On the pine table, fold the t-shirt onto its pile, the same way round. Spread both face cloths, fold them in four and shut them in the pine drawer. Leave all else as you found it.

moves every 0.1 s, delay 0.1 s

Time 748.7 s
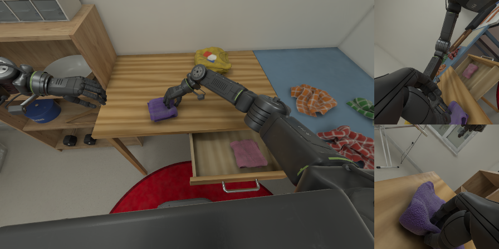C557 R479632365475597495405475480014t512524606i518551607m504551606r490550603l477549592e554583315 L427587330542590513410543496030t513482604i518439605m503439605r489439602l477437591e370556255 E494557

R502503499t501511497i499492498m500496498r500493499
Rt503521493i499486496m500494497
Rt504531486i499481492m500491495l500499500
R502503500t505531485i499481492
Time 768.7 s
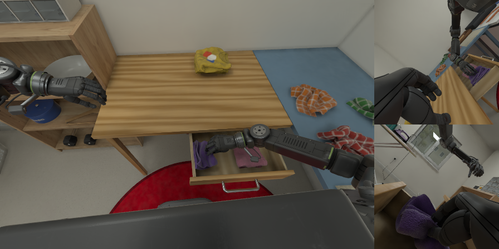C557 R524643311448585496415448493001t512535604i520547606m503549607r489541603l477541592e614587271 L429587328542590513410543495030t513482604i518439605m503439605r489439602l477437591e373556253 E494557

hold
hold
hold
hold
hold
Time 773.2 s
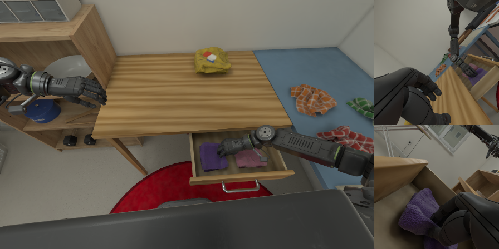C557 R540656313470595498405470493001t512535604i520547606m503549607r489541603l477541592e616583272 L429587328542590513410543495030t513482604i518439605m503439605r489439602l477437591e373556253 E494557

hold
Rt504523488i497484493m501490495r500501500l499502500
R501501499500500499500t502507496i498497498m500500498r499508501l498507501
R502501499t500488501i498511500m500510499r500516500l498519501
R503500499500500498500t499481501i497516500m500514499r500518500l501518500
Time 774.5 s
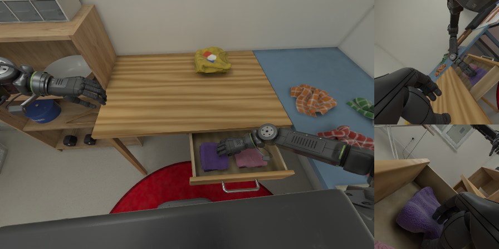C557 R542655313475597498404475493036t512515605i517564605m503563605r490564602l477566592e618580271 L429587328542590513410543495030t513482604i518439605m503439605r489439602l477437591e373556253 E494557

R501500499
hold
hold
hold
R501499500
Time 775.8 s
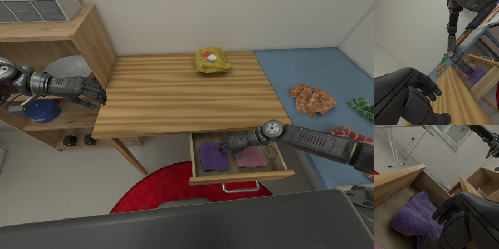C557 R544648313476597498403476493035t513515605i517564605m503563605r490564602l477566592e620576270 L429587328542590513410543495030t513482604i518439605m503439605r489439602l477437591e373556253 E494557

R505483499500501501500
R505484498500502502500
R506484498500503502500
R507484498499504502500
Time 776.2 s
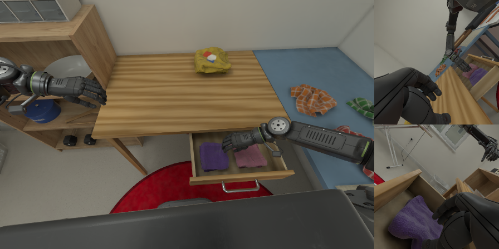C557 R545643313475597499403475493035t513515605i517564605m503563605r490564602l477566592e622572269 L429587328542590513410543495030t513482604i518439605m503439605r489439602l477437591e373556253 E494557

R507484498499505502500
R506486498500505503500
R505488498500504503500
R505491498500504502500
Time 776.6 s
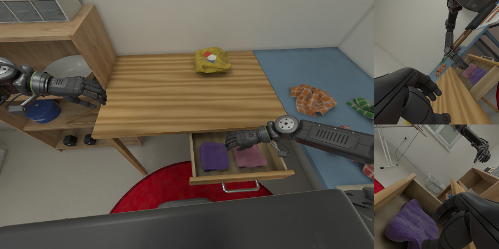C557 R548637312472596500404472499035t513515605i517564605m503563605r490564602l477566592e624567266 L429587328542590513410543495030t513482604i518439605m503439605r489439602l477437591e373556253 E494557

R504493498
hold
hold
hold
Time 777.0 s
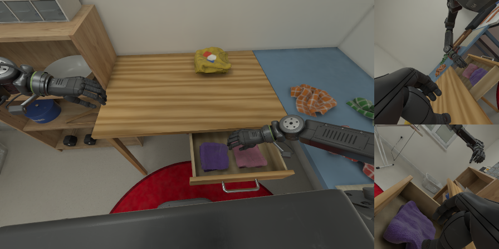C557 R549634312471596500404471502035t513515605i517564605m503563605r490564602l477566592e625564265 L429587328542590513410543495030t513482604i518439605m503439605r489439602l477437591e373556253 E494557

hold
R500501501
R499501503 B498500500
R499501505 B495500500
R499500508 B491500499
R499500510 B489500499
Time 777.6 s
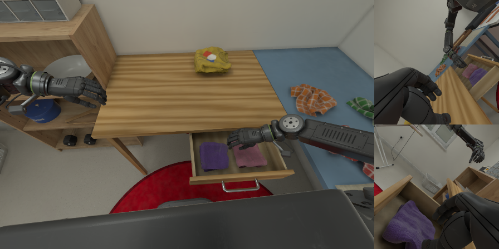C558 R549635312471596500404471502035t513515605i517564605m503563605r490564602l477566592e625565264 L429587328542590513410543495030t513482604i518439605m503439605r489439602l477437591e373556252 E494557

R499500513 B488500499
R498501516 B487500499
R497501519 B485500499
R497501519 B484500499
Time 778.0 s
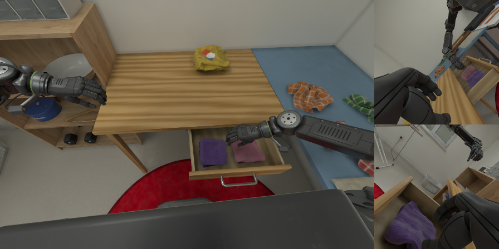C556 R544635318471596500404471501035t513515605i517564605m503563605r490564602l477566592e620569268 L425588329542590513410543495030t513482604i518439605m503439605r489439602l477437591e369557252 E494557

R497501518e494507513 B485500499
R498500518 B486500499
R498501518 B487500500
R498501516 B488500500
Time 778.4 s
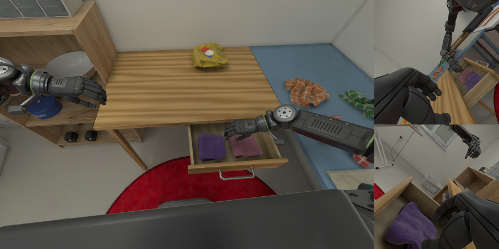C557 R547632319471596500404471502035t513515605i517564605m503563605r490564602l477566592e621569267 L428585323542590513410543495030t513482604i518439605m503439605r489439602l477437591e372554248 E494557

R498501513 B490500499
R499501511 B492500499
R499501507 B495500500
R500501504 B497500500
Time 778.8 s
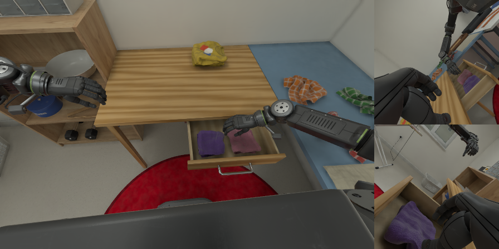C557 R547635325471596501404471504035t513515605i517564605m503563605r490564602l477566592e619574269 L430588327542590512410543497030t513482604i518439605m503439605r489439602l477437591e372557253 E494557

hold
hold
hold
R500500499500502500500t500499500i500501500m500502500r500501500l500501500
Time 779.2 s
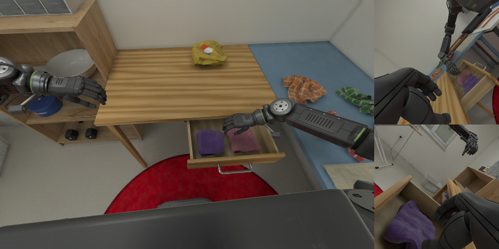C557 R547635326471596501404471504035t513515605i517564605m503563605r490564602l477566592e619574270 L430588328543590512410543497030t513482604i518439605m503439605r489439602l477437591e372557253 E494557

R499500499500504499500t500493500i500507500m500507500r500507500l500507500
R498501499500507499500t500492500i500508500m500508500r500508500l500508500
R498501498500510498500
R497501498500513498500
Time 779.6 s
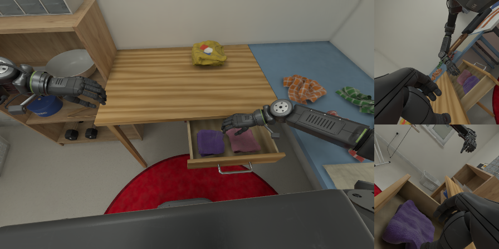C557 R547635326472596502404472509048t512509605i517570605m503570605r490570602l476573592e619574269 L430588328543590512410543497030t513482604i518439605m503439605r489439602l477437591e372557253 E494557

R496500498500516497500
R495500499500518497500
R495500499500518497500
R495500499500518498500
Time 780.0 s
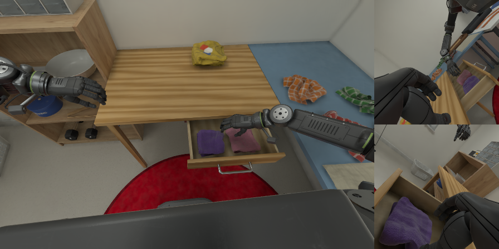C557 R546635326476597506407475526051t512507605i517571605m503571605r490572602l477574592e621571267 L430588328543590512410543497030t513482604i518439605m503439605r489439602l477437591e372557253 E494557

R494500499500518498500
R494500499499518498500
R494500499499518497500
R494500499498518497500
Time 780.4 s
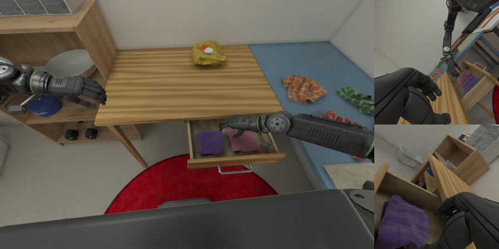C557 R544636326481598510413478545051t512507605i517571605m503571605r490572602l477574592e622569266 L430588328543590512410543497030t513482604i518439605m503439605r489439602l477437591e372557253 E494557

R494500499498518497500
R494501500497518497500
R494502501497518497500
R494503501497518497500
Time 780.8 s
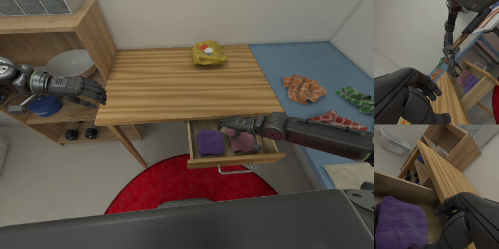C557 R542636326487599510423483561051t512507605i517571605m503571605r490572602l477574592e622570266 L430588328543590512410543497030t513482604i518439605m503439605r489439602l477437591e372557253 E494557

R494503501498519497500
R494504501498519497500
R494504501497519497500
R494505501497518497500
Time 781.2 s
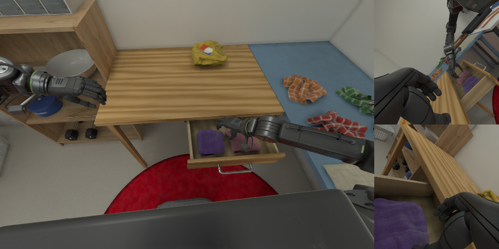C557 R540637327492599509437488577051t512507605i517571605m503571605r490572602l477574592e620575266 L430588328543590512410543497030t513482604i518439605m503439605r489439602l477437591e372557253 E494557

R494505501497518497500
R494506501497518498500
R495506501497518498500e488517509
R495508501497518498500
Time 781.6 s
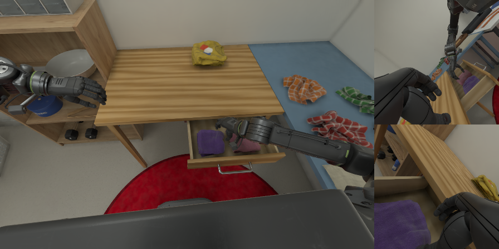C557 R539638327496600507452492587051t512507605i517571605m503571605r490572602l477574592e617582268 L430588328543590512410543497030t513482604i518439605m503439605r489439602l477437591e372557253 E494557

R496508501497518498500
R496511502497518499500
R496512502497518499500
R496513502498516499500
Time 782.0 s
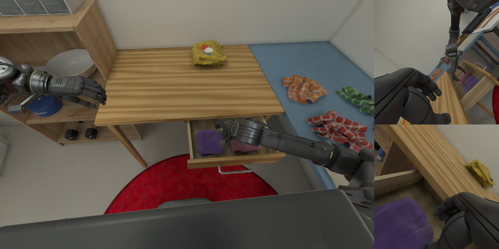C557 R537641328499600503473497596051t512507605i517571605m503571605r490572602l477574592e612588270 L430588328543590512410543497030t513482604i518439605m503439605r489439602l477437591e372557253 E494557

R497512501498514499500
R498510500499511500500
R499508500499508500500
R500505500499505500500
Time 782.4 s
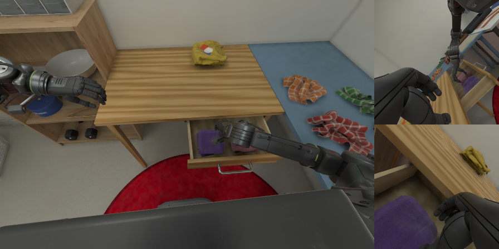C557 R536644329500600501488499599051t512507605i517571605m503571605r490572602l477574592e608594271 L430588328543590512410543497030t513482604i518439605m503439605r489439602l477437591e372557253 E494557

hold
hold
hold
R500503499
R500505499
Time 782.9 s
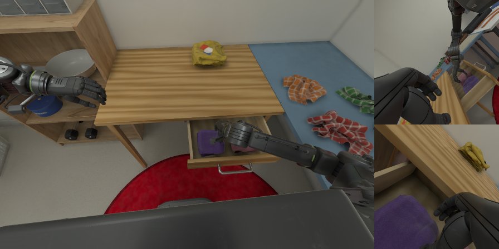C557 R536645329500600500491500600051t512507605i517571605m503571605r490572602l477574592e607595272 L430588328543590512410543497030t513482604i518439605m503439605r489439602l477437591e372557253 E494557

R500508498
R500510498
R500512498
R500514498
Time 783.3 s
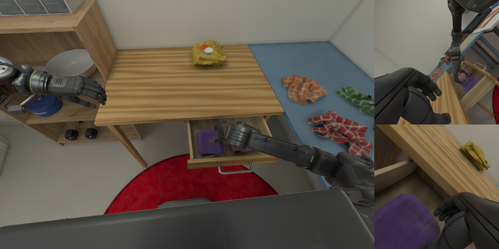C557 R536646329500600500491500600051t512507605i517571605m503571605r490572602l477574592e606596271 L430588328543590512410543497030t513482604i518439605m503439605r489439602l477437591e372557253 E494557

R500516497
R500517497
R499517498501500500500
R500517498
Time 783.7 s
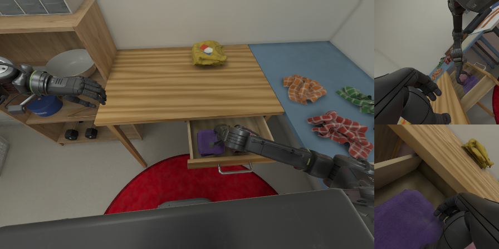C557 R536652328500600500491500600051t512507605i517571605m503571605r490572602l477574592e605598270 L430588328543590512410543497030t513482604i518439605m503439605r489439602l477437591e372557253 E494557

R500516498
R500513498
R500510498
R500508498
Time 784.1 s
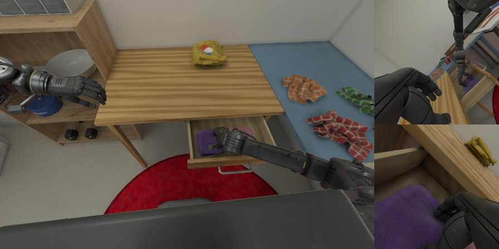C557 R536657328500600500491500600051t512507605i517571605m503571605r490572602l477574592e604600269 L430588328543590512410543497030t513482604i518439605m503439605r489439602l477437591e372557253 E494557

hold
hold
R500503499m500501501
Rt501499500
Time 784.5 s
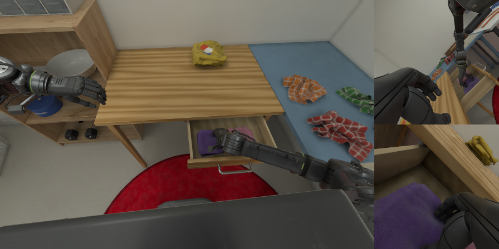C557 R535658327500600501491499600051t512508605i517572605m503571605r490572602l477574592e604600269 L430588328543590512410543497030t513482604i518439605m503439605r489439602l477437591e372557253 E494557

hold
Ri501500500
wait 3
Rt502498499m500502500
hold
R501501499t502498500
hold
hold
R500502499
hold
